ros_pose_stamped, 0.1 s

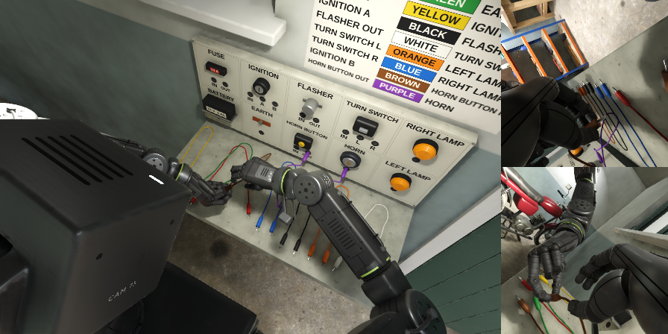R 422 67 166, 7 49 -87, -10 87 49, 21, tips 13 22 104, 20 56 105, 6 56 105, -8 33 56, -18 32 50. L 411 112 102, 76 -45 -47, 61 76 25, 7, tips 12 -28 105, 20 -47 106, 6 -47 106, -8 -35 47, -18 -35 43. Base. Camera 80 -153 868, 47 27 -84, 49 -87 -1
right_pose: {position: {x: 0.4220, y: 0.0666, z: 0.1658}, orientation: {x: -0.039, y: 0.965, z: 0.254, w: 0.048}}
right_gripper: {position: 0.0213}
right_thumb: {thumb_x: 0.0127, thumb_y: 0.0222, thumb_z: 0.1044}
right_index: {index_x: 0.0200, index_y: 0.0560, index_z: 0.1052}
right_middle: {middle_x: 0.0056, middle_y: 0.0561, middle_z: 0.1050}
right_ring: {ring_x: -0.0081, ring_y: 0.0334, ring_z: 0.0558}
right_little: {little_x: -0.0182, little_y: 0.0324, little_z: 0.0500}
left_pose: {position: {x: 0.4111, y: 0.1120, z: 0.1019}, orientation: {x: 0.344, y: 0.784, z: -0.065, w: 0.513}}
left_gripper: {position: 0.0066}
left_thumb: {thumb_x: 0.0124, thumb_y: -0.0281, thumb_z: 0.1051}
left_index: {index_x: 0.0204, index_y: -0.0472, index_z: 0.1056}
left_middle: {middle_x: 0.0060, middle_y: -0.0475, middle_z: 0.1056}
left_ring: {ring_x: -0.0084, ring_y: -0.0349, ring_z: 0.0472}
left_little: {little_x: -0.0183, little_y: -0.0348, little_z: 0.0430}
base: {forward: 0.0000, left: 0.0000, turn_left: 0.000}

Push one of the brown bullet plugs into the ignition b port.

right_pose: {position: {x: 0.4215, y: 0.0715, z: 0.1646}, orientation: {x: -0.038, y: 0.965, z: 0.255, w: 0.049}}
right_gripper: {position: 0.0211}
right_thumb: {thumb_x: 0.0131, thumb_y: 0.0216, thumb_z: 0.1046}
right_index: {index_x: 0.0200, index_y: 0.0558, index_z: 0.1051}
right_middle: {middle_x: 0.0058, middle_y: 0.0566, middle_z: 0.1050}
right_ring: {ring_x: -0.0081, ring_y: 0.0333, ring_z: 0.0558}
right_little: {little_x: -0.0181, little_y: 0.0329, little_z: 0.0496}
left_pose: {position: {x: 0.4157, y: 0.1051, z: 0.1100}, orientation: {x: 0.366, y: 0.751, z: -0.070, w: 0.544}}
left_gripper: {position: 0.0000}
left_thumb: {thumb_x: 0.0136, thumb_y: -0.0440, thumb_z: 0.0998}
left_index: {index_x: 0.0186, index_y: -0.0394, index_z: 0.1027}
left_middle: {middle_x: 0.0050, middle_y: -0.0396, middle_z: 0.1018}
left_ring: {ring_x: -0.0088, ring_y: -0.0343, ring_z: 0.0477}
left_little: {little_x: -0.0179, little_y: -0.0348, little_z: 0.0429}
